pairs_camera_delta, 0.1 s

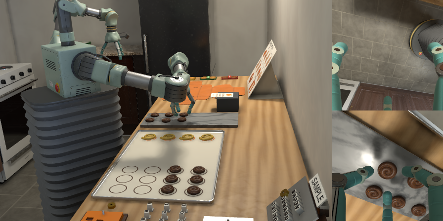R 72 5 1894, 7 95 30, -98 1 20, 56, tips 0 -36 147, 31 19 147, -31 18 147. L -314 -330 2420, 7 95 30, 53 22 -82, 142, tips 0 82 147, 71 -41 147, -71 -41 147. Base. Camera 651, -7 -95 -31

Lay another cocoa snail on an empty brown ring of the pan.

R: position x=+1 y=+3 z=+1 grip=-1 thumb thumb_x=+0 thumb_y=+0 thumb_z=+0 index index_x=+0 index_y=+0 index_z=+0 middle middle_x=+0 middle_y=+0 middle_z=+0 | L: position x=+0 y=+0 z=+0 rotation rx=+0.1 ry=+0.0 rz=+0.0 | base forward=+0 left=+0 turn_left=+0.0
